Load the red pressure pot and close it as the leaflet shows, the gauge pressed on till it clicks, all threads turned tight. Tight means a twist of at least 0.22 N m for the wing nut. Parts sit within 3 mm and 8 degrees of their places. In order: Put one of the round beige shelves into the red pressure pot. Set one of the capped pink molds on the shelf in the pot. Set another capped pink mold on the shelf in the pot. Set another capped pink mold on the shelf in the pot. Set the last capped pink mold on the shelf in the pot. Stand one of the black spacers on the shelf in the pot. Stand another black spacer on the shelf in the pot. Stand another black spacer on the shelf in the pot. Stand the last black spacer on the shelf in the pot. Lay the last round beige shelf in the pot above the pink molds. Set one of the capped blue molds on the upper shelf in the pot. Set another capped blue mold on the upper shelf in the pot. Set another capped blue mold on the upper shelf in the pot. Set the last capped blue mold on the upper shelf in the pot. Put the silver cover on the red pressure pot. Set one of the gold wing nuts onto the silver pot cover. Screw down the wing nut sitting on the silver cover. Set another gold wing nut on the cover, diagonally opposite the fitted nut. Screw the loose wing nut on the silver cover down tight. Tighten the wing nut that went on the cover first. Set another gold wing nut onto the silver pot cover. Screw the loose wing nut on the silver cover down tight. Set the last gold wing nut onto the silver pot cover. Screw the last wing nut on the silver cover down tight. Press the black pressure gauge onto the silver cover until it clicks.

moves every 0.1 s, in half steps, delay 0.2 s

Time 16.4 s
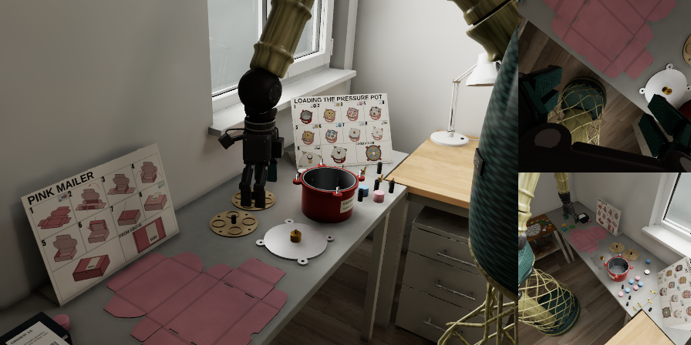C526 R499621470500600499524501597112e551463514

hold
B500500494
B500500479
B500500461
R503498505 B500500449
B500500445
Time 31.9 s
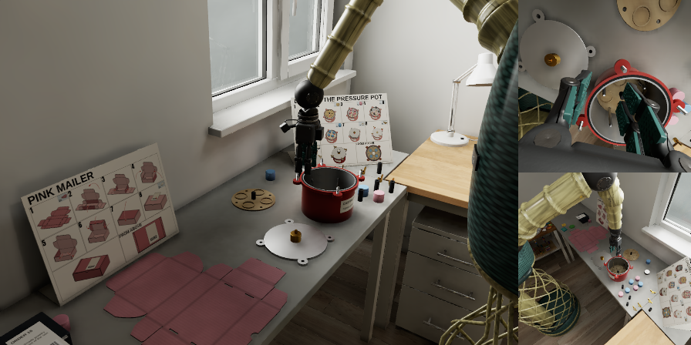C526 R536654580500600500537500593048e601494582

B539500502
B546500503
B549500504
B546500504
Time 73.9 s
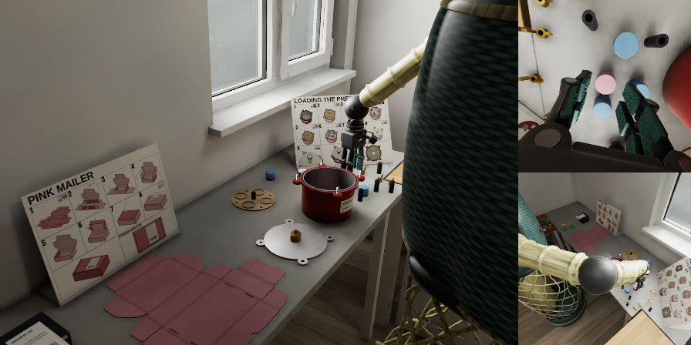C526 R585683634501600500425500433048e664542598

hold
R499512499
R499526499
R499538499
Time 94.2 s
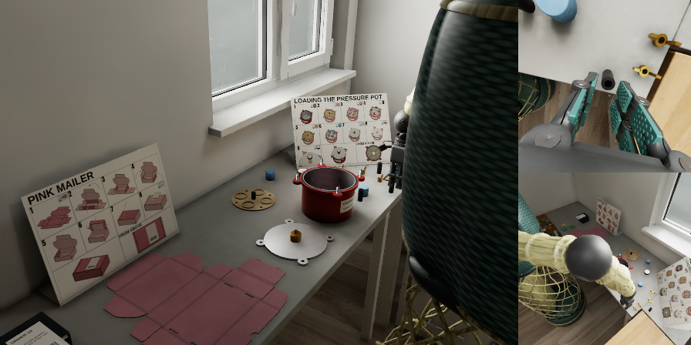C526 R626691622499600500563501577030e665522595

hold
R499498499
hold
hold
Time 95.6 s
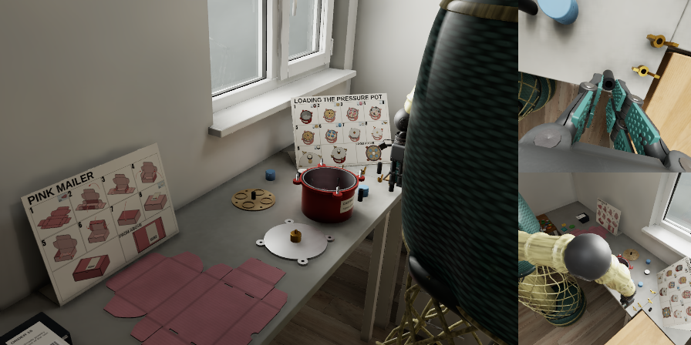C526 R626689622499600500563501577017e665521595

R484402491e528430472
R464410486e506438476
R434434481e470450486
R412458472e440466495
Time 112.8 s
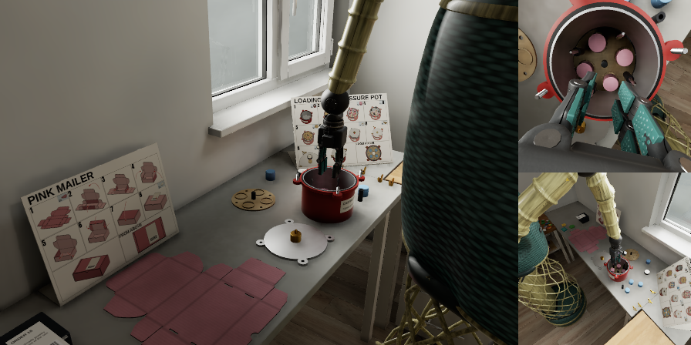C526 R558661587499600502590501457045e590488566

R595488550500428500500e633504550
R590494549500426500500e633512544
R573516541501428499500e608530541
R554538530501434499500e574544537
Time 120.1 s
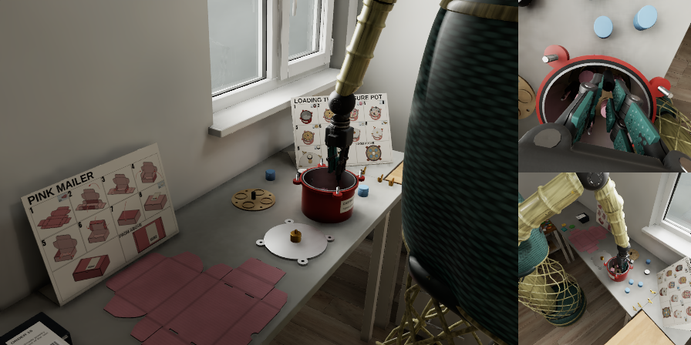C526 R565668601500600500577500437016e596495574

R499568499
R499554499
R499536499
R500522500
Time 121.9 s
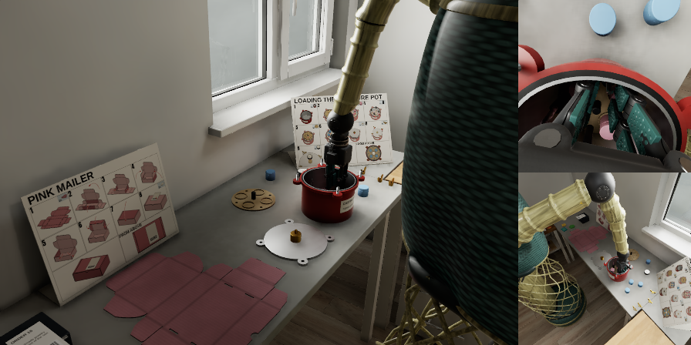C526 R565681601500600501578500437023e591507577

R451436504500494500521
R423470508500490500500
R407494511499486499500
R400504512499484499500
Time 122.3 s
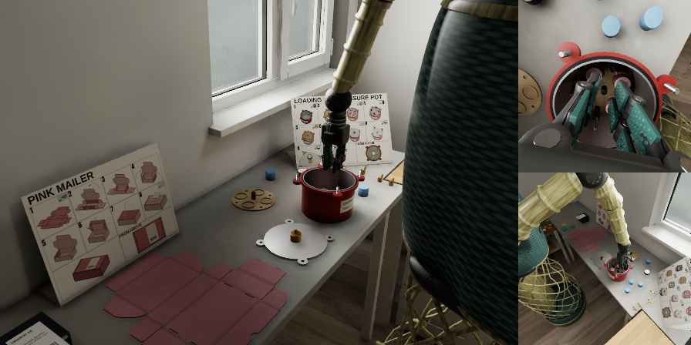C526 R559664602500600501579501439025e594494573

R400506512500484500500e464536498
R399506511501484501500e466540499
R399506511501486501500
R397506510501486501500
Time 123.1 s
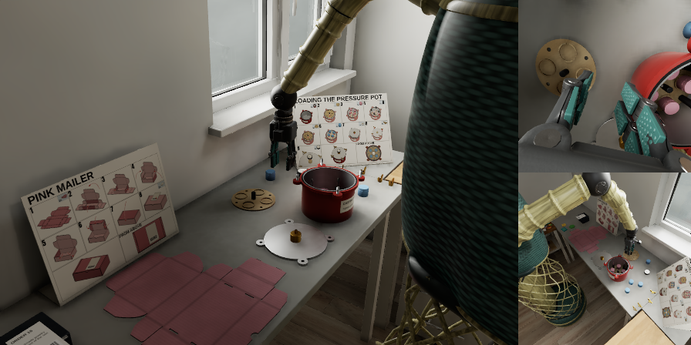C526 R516665607500600501591500459044e578510570

R427544510500484503500
R455568505500484503500
R482572502501486501500
R494554500501492501500
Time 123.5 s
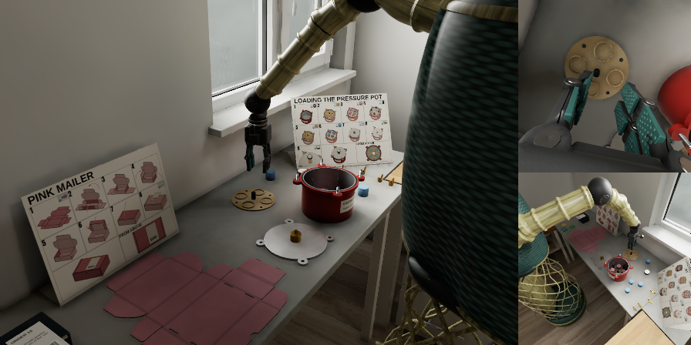C526 R496671609500600500595500470044e570525570

R500530500501496501500
hold
hold
hold
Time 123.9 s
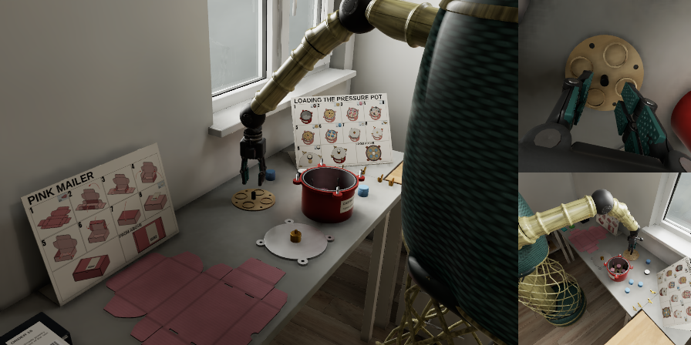C526 R493683610500600500597500477044e567537570

hold
R501510501500500500490
R500522500
R501534501
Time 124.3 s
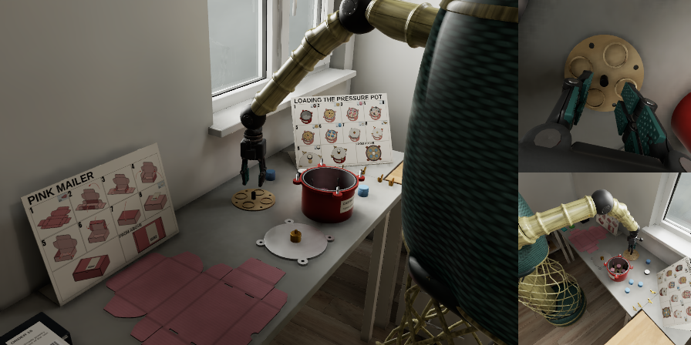C526 R493683609500600500597500477044e567537570

R500538503
R499542501
R497538497
R497530497
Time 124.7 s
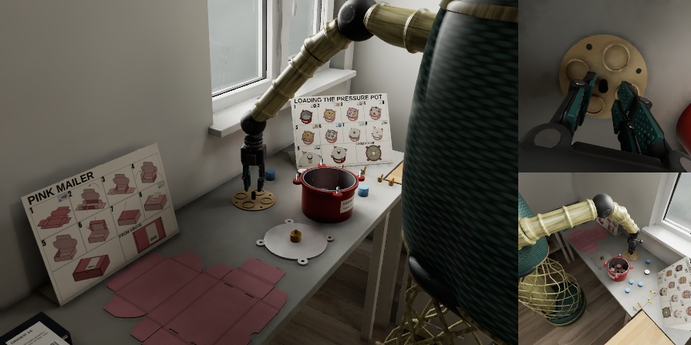C526 R494689610500600500597500477034e566543570

R499522499
R500512500e504514504
hold
hold
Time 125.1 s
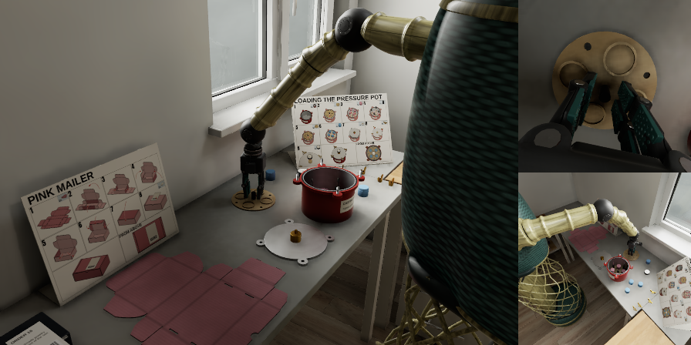C526 R493696610500600500597500477034e565549570

R500498500
R501500499500500500473
hold
R500500500
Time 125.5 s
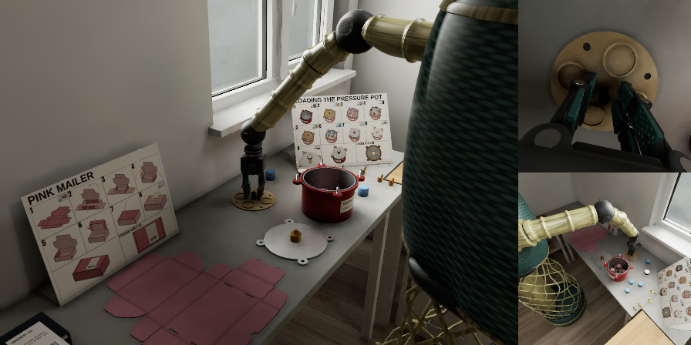C526 R493697610500600500597500477034e566550570

hold
hold
hold
R500484500
R500466500
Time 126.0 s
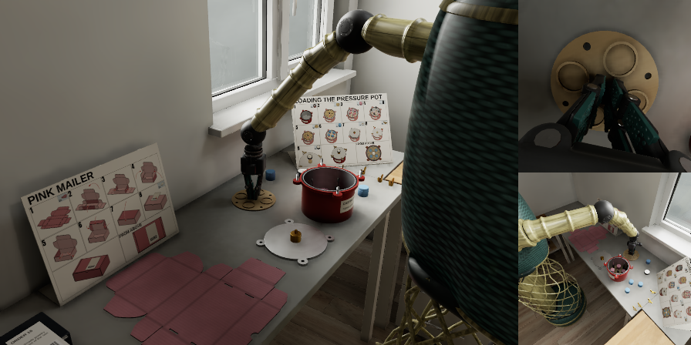C526 R493697610500600500597501477011e566550570

R500436500
R500412497
R499396499
R503396497e520416502
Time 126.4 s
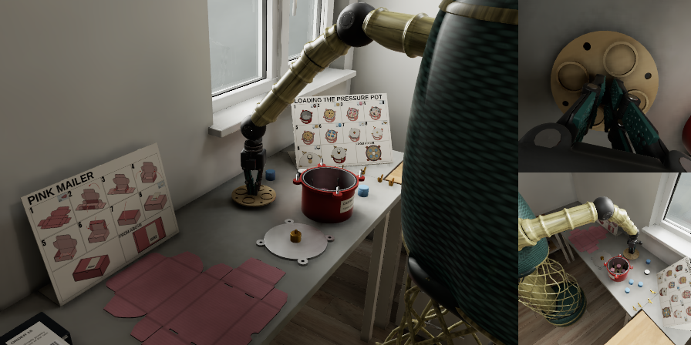C526 R493690610499600501597501477011e566543570

R515398495500498500500
R532408491500494500500
R559432483499488499500
R582456477499484499500
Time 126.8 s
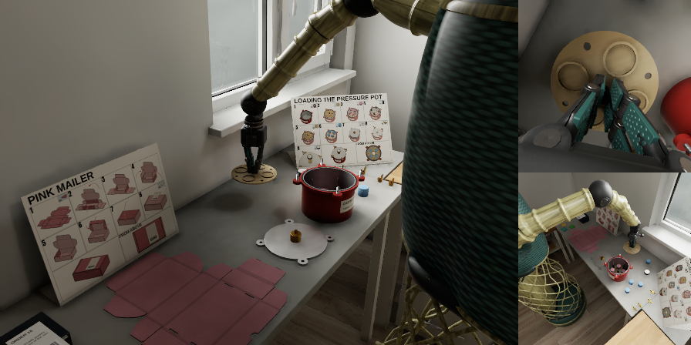C526 R495668609499600501597501478011e570523570

R596472474499482499500
R598478472500482500500e562438512
R599480471500482500500e563442511
R599480471499482499500
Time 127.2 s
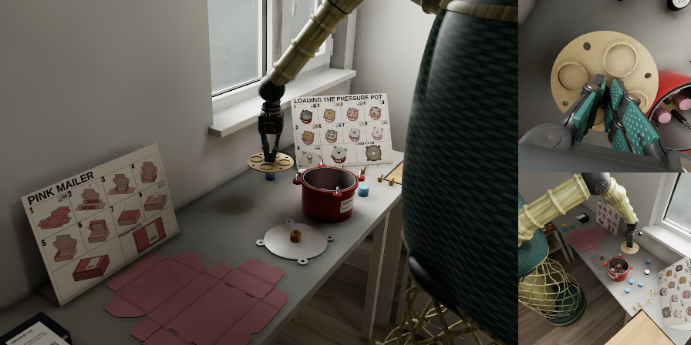C526 R511657605499600501599501488011e580505570

R598480472499482499500
R598480472499482499500
R600480472499482499500
R596486474500480497500
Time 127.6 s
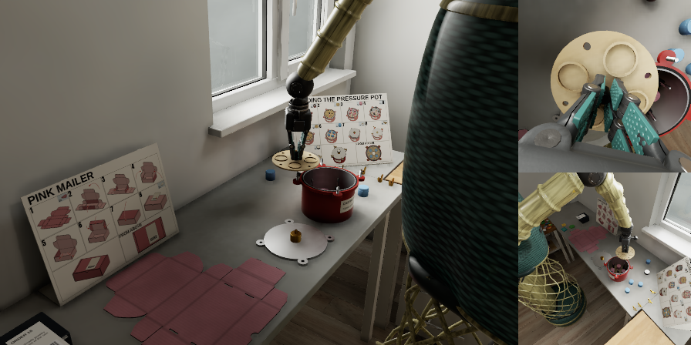C526 R532653599498600501600502502011e593493571

R582508477501480499500e536482505
R561530483501482499500e516506512
R535540491499486499500e498520511
R513534498499490499500e488522508
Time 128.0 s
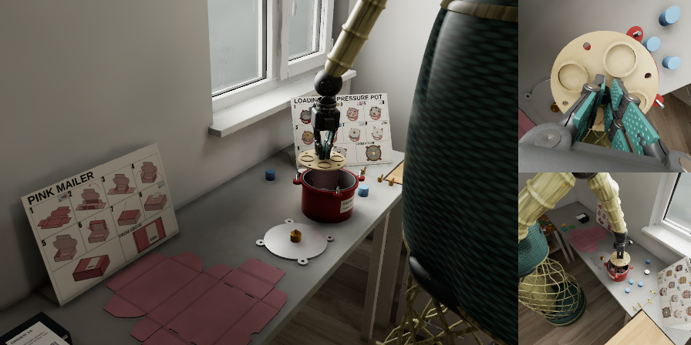C526 R552650593499600502599501517011e603484571

R501518499e490514505
Re496504502
hold
R499500499
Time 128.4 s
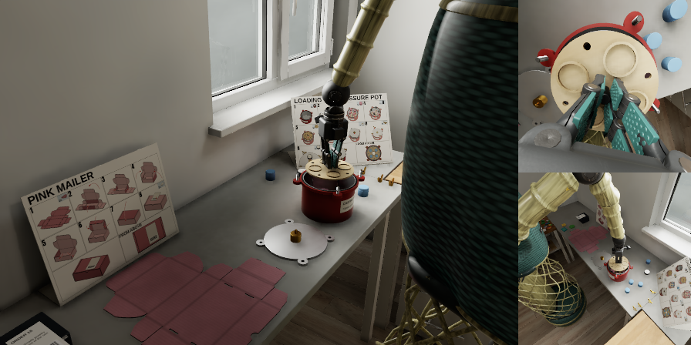C526 R557658592499600501597501524011e602488573

hold
hold
R499498499
R499498499
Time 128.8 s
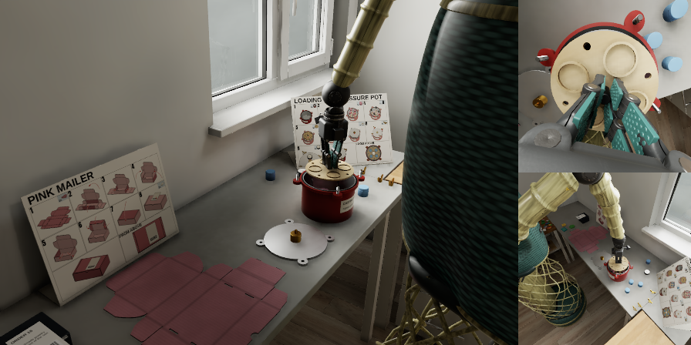C526 R557658592499600501597501524011e602488573

hold
hold
R500510500
R501522499
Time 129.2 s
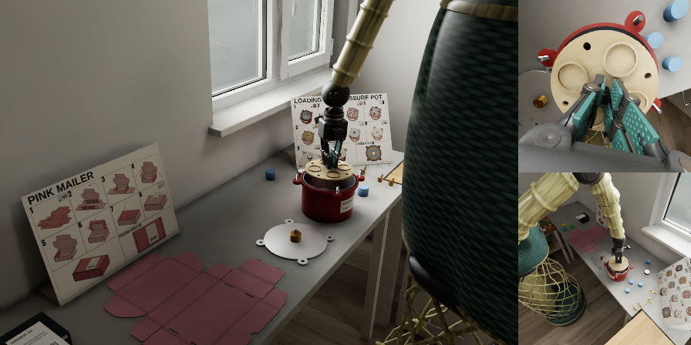C526 R557658592499600501597501524011e602488573

R501542499
R500554500
R499550501
R500534500
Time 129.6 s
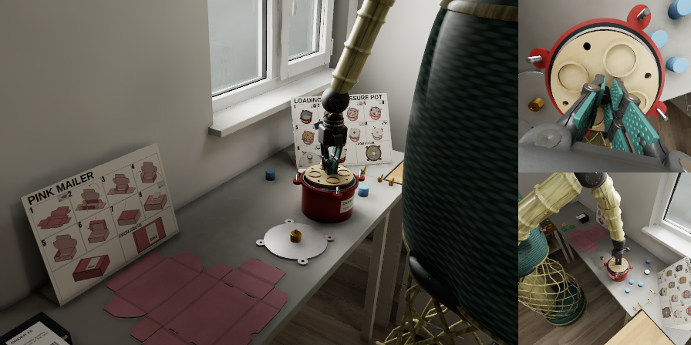C526 R557664591499600501597501524011e599492574

R501522499
R501518499
R499520499
R497524500
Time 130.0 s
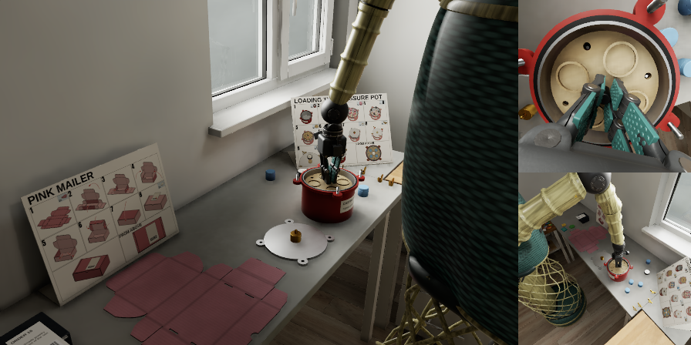C526 R557672591499600501597501524011e594499575

R499528501e489526506
R500530500e489528506
R500524500e489522503
R499518501e490516502
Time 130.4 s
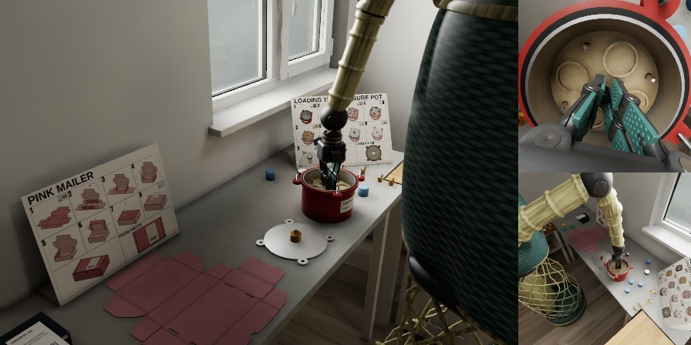C526 R557678591499600501597501524011e592504576

Re496508502
hold
hold
R500502500500500500511
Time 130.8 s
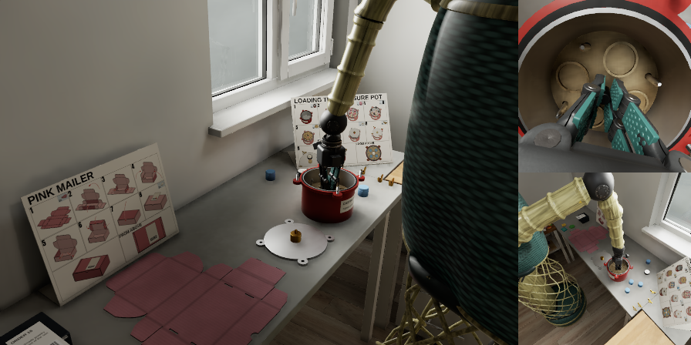C526 R557681591499600501597500524011e590507577

hold
hold
hold
R501490499
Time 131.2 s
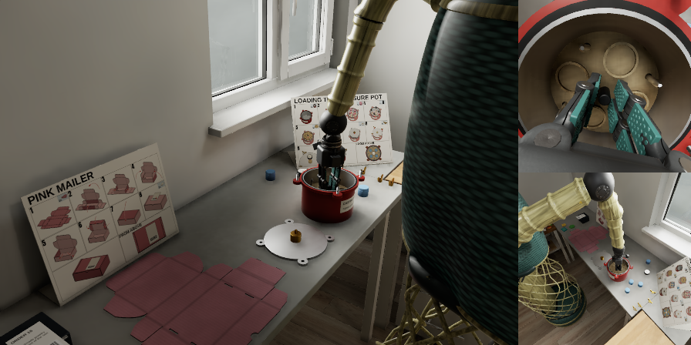C526 R557681592499600501597500524022e591507577

R501474499
R500446500
R499418501
R485410514e549440493
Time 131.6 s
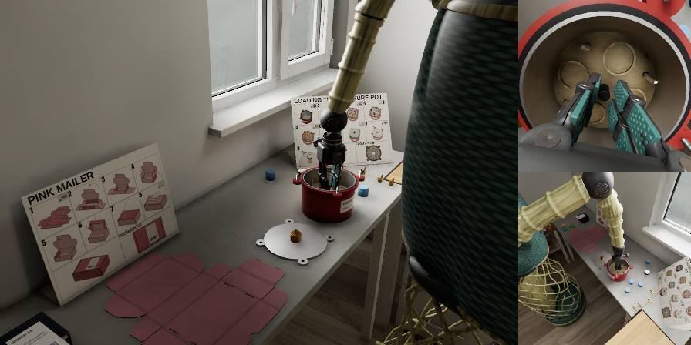C526 R557677591499600501597500524022e591505577

R468426536500502500500e553466507
R452456562500504500526e544502520
R439484580499504499500e527536530
R432500587499504499500e512554532
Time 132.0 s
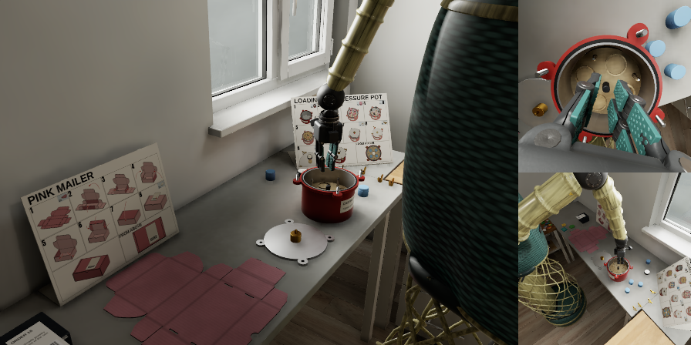C526 R552660597499600501597501523022e600493575

R432502587500504500500e501558528
R434502586501504501500e493560523
R434504586501504501500e485564519
R434504586501504501500e478566515
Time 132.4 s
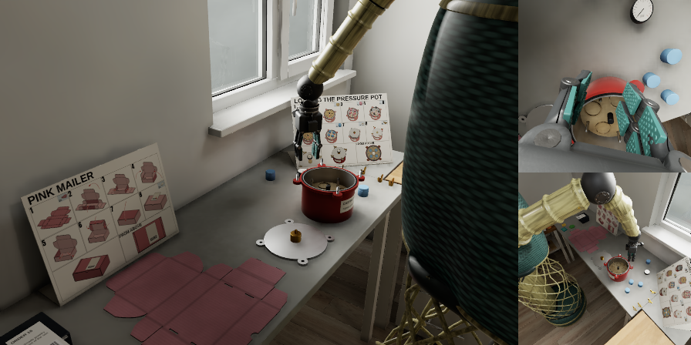C526 R538660616500600500598500520048e604503582

R431504589501504501500e471572511
R431504586501504501500e464578508
R429504584501504501500e459586504
R435516579501504501500
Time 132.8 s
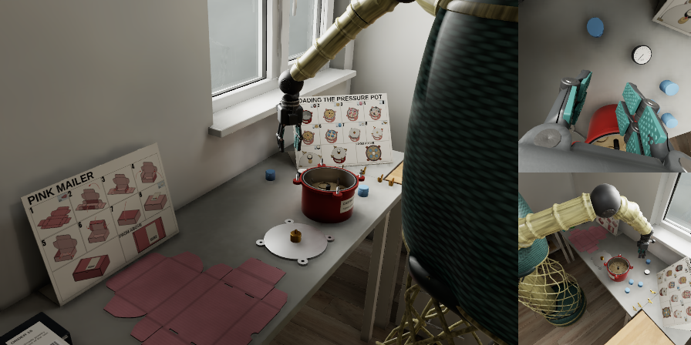C526 R524660635500600500598500517048e600518586

R444540568501504501500
R462568549503504500500
R479590524504504501500
R493588505503504503500
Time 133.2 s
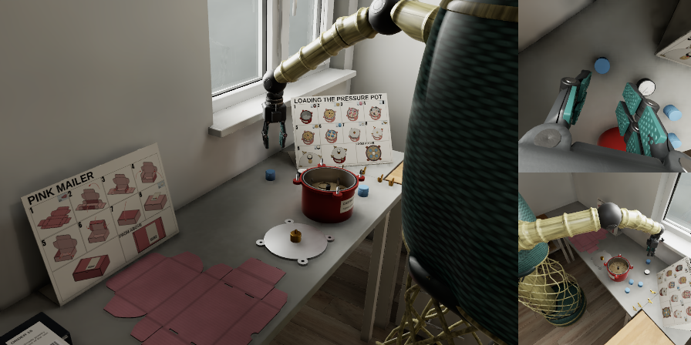C526 R511666651500600499599500514048e590540586

R500566500
R500536500
R497516497
hold
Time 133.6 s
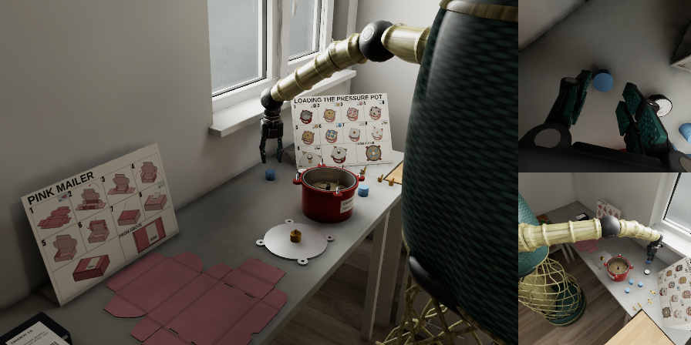C526 R510682653499600500599501512048e585558583

R500500497
hold
R500506500
R499520499
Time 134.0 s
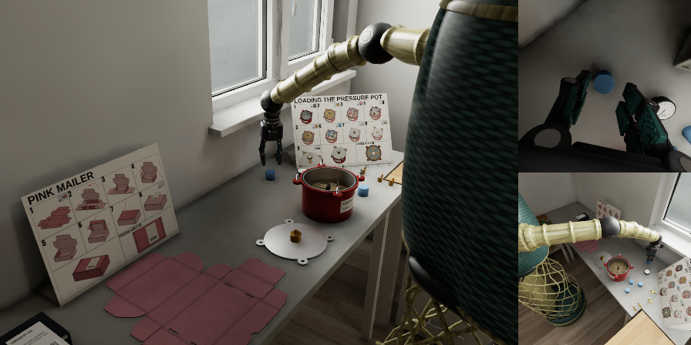C526 R510683653499600500599501512048e585560583

R498534496
R498542496
R499542499
R500536500
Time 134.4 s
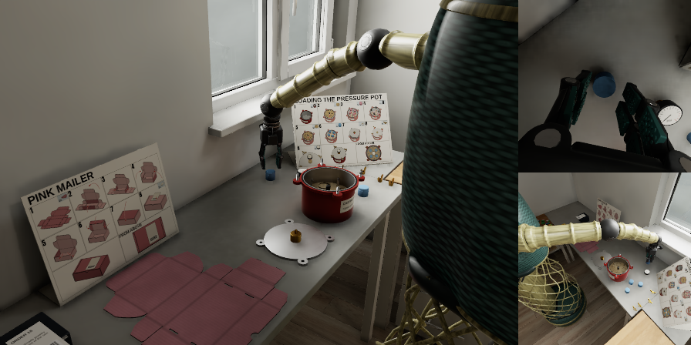C526 R509688652499600500599501512048e584564582

R501524501
R500510500
R499500499
hold
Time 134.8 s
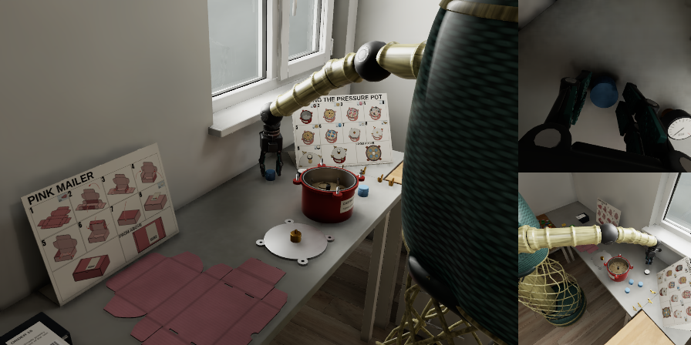C526 R510695652499600500599501512048e582572580

R500498500501500499483
R500500500
hold
hold
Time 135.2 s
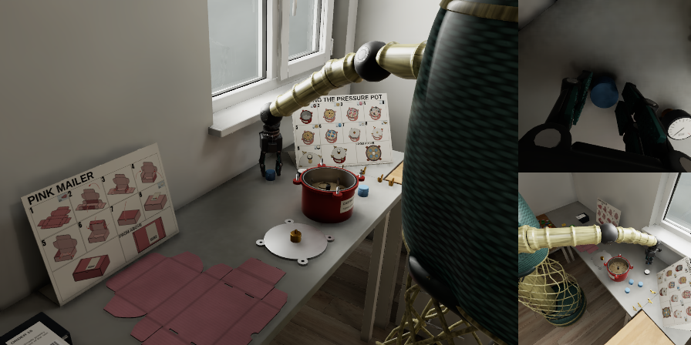C526 R509695652499600501599501512039e582572580

hold
hold
R501482499500500500496e511486512
R503462497e515458516
R508430491
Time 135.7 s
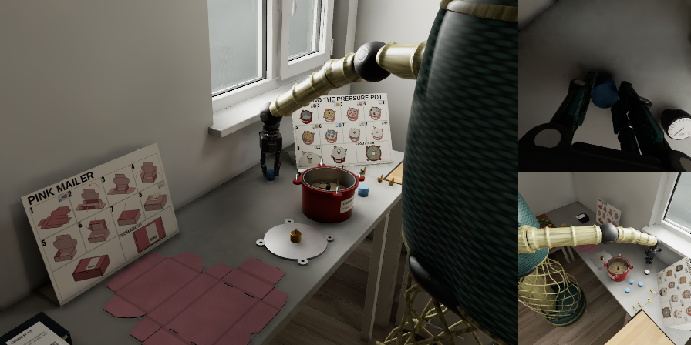C526 R509695652499600501599501512034e582572580

R520412478
R539416457
R558434436500500500500
R568448427
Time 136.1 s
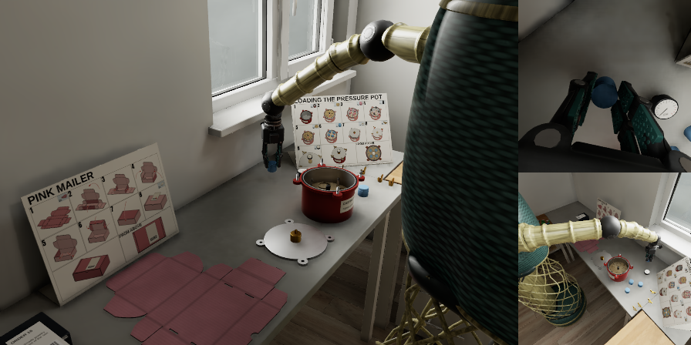C526 R511682650499600502599501512034e587554584

R573454425500502500500e547386502
R574458424e542396495
R574458424501500499500e533400487
R572456423
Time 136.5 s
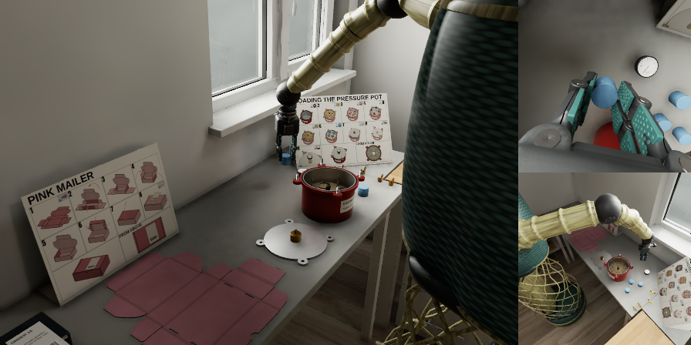C526 R525670636498600503599501511034e596526586

R571458421
R570458423501502499500
R570462426
R563484433e504444471
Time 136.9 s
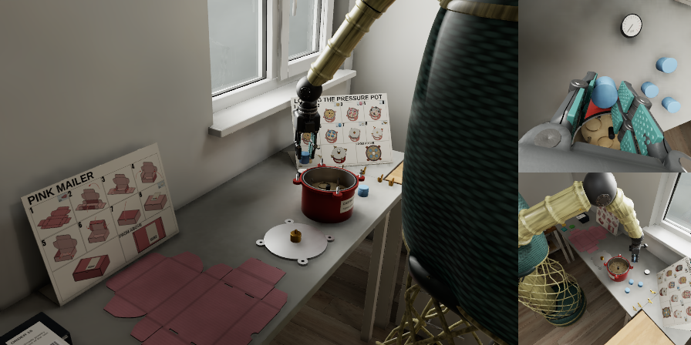C526 R541661619498600505599501511034e602504582

R551510446501500499500e492474482
R528528469e477500490
R509534487
R501524496
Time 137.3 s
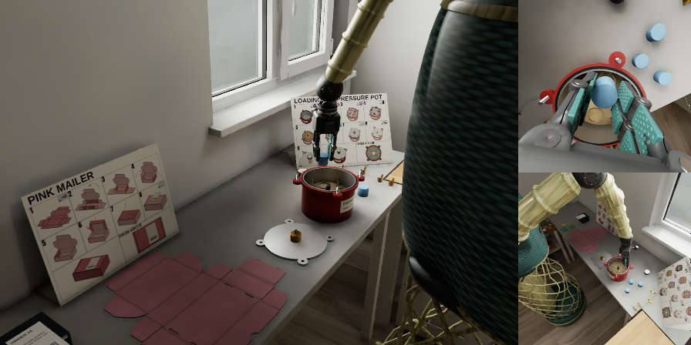C526 R554657605498600506599501510034e602491575

hold
hold
hold
hold
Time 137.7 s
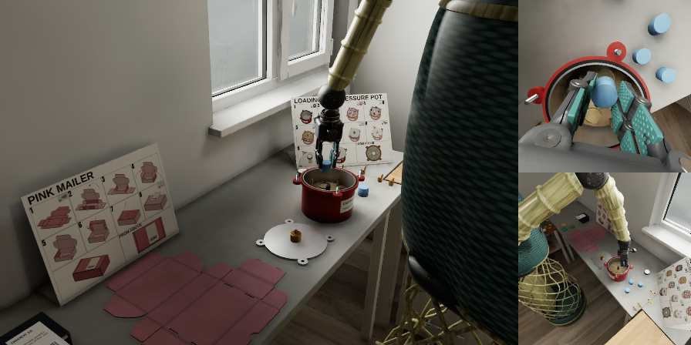C526 R556662603499600506599500510034e599494575

R500512500
R500524500
R500542500
R499552501
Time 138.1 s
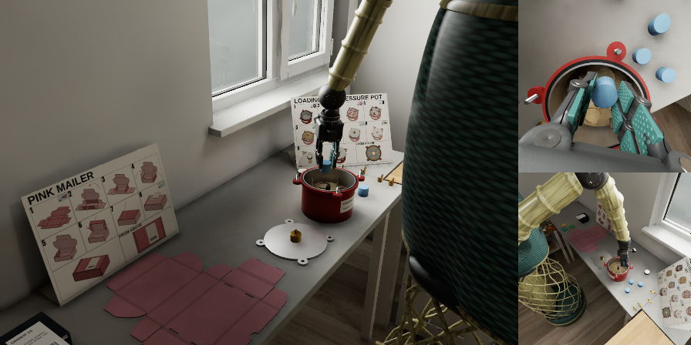C526 R556663603499600506599500511034e598494575

R499548501
R500532500
R501514499
hold
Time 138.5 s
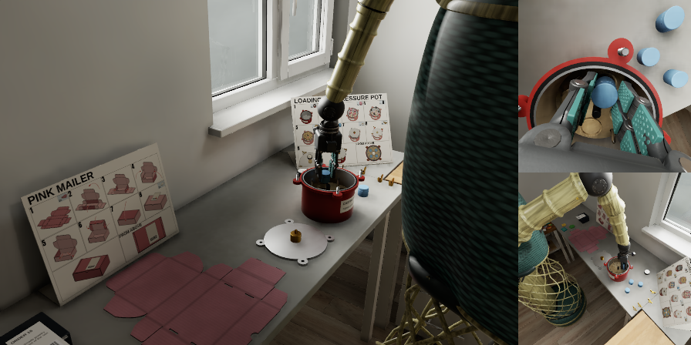C526 R555673603499600506599500511033e594502577

hold
hold
R497502500
R497506500
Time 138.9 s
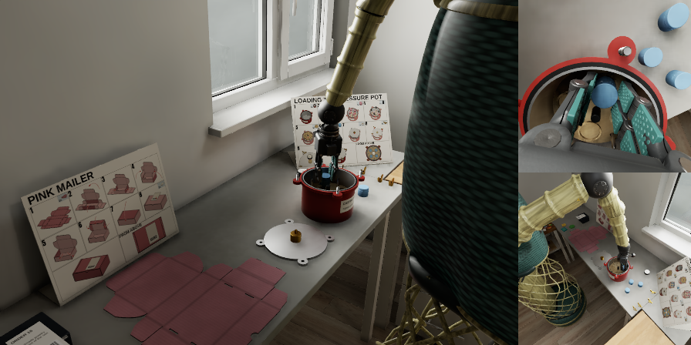C526 R556675603499600506599500511033e592504577

R500506500
R501506499
R500504497
R500504497
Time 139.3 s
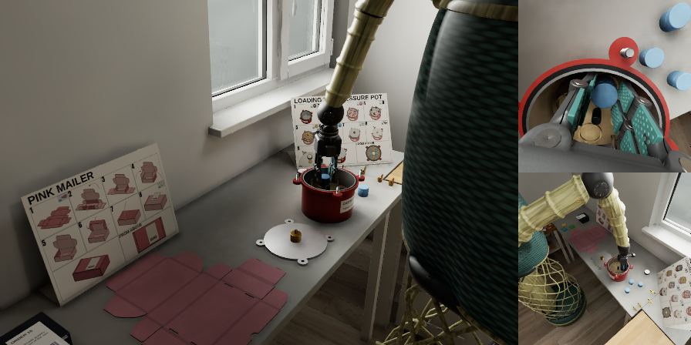C526 R555676604499600506599500511033e592505577

R499504499
hold
R500502500
hold
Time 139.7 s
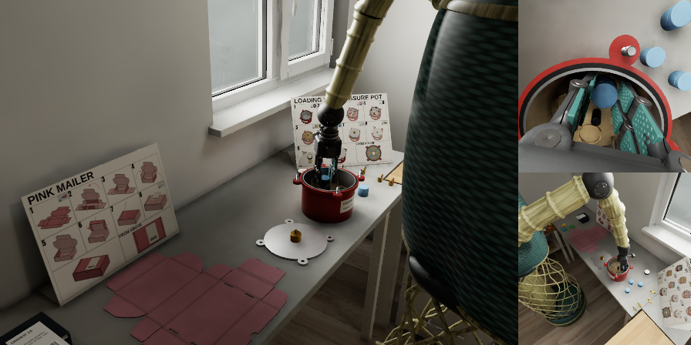C526 R555677603499600506599500511034e591505577

hold
R500502500500500500510
R500502500500500500508
hold
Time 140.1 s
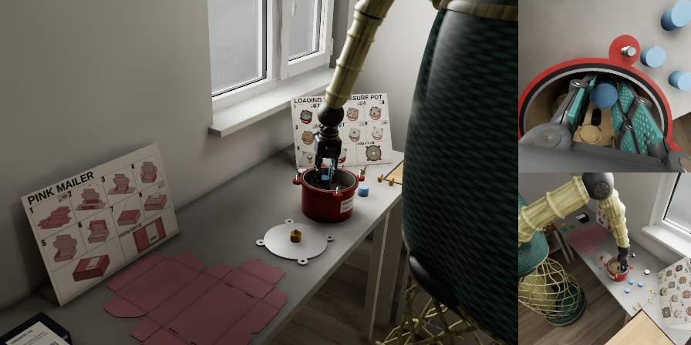C526 R555677603499600506599501511034e592505577

hold
R500490497
R500474497
R502448504
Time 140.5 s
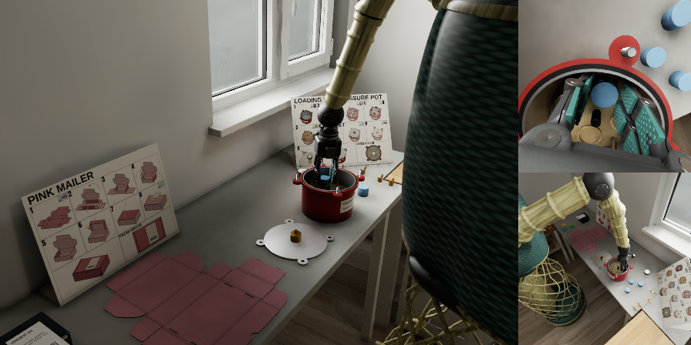C526 R555677603499600506599501511042e592506577

R505420510e549442496
R514418532e576448509
R530444562
R540474590497500500507
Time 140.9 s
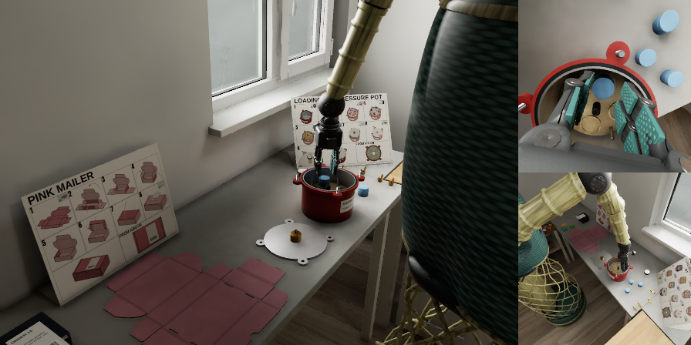C526 R556666604499600506599501511042e597497576

R545492600494500500500
R546500601e590544546
R546500601497500500500e580546540
R541516588e560556535
